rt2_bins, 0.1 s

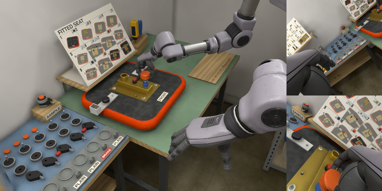R 444 -401 157, 0 1 -100, 70 -71 -1, 44, tips 15 16 124, 23 75 125, 5 75 125, -12 43 55, -28 40 51. L 475 325 405, 6 7 -100, -74 67 0, 96, tips 15 12 123, 26 -105 124, 5 -106 125, -16 -106 122, -40 -102 103. Base. Camera 677 680 893, -16 -77 -62, -97 22 -3

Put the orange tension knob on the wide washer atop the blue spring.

0 128 128 126 128 128 128 177 128 128 128 128 128 128 128 128 128 128 128 128 128 128 128 128 128 128 128 128 128 0 128 128 128 128 128 128 128 128 128 128 128 128 128 128 128 128 128 128
